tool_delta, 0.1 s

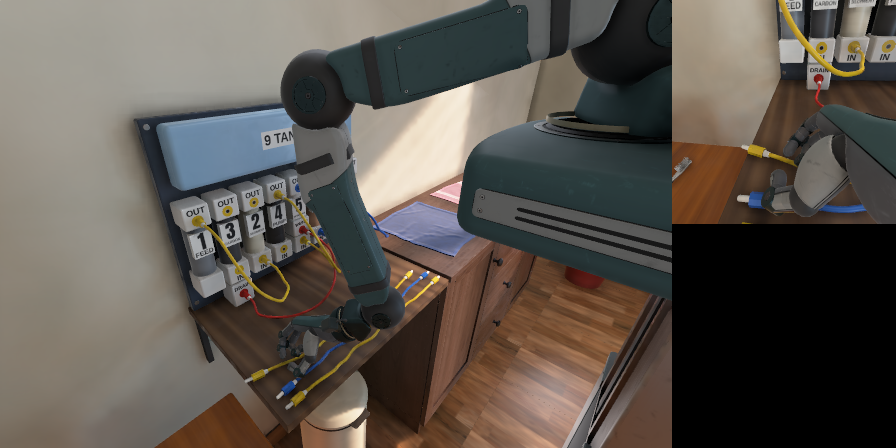R -112 521 422, -54 74 -41, -56 5 83, 11, tips 17 28 106, 18 66 107, 6 43 74. Camera 550, -1 45 89, 100 2 0

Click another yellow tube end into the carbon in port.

R491506502495506500502t500499500i500499501m500500499
